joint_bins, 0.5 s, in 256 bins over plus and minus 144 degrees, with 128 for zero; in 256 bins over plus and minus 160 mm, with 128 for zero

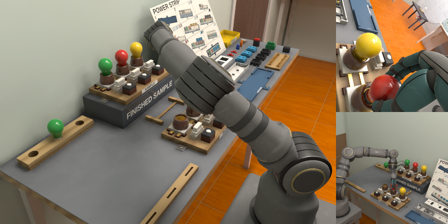R joints 145 -48 101 88 10 89 100, 400 -193 102, 0 0 -100, -80 -60 0, 38, tips 13 14 104, 20 64 106, 5 64 106. Torso joints 411. Base. Camera 26 560 578, 44 -71 -54, -85 -53 0

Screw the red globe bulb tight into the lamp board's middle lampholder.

125 130 128 131 125 124 125 159 127 119 128 128 136 128 128 136 128 128 128 128 128
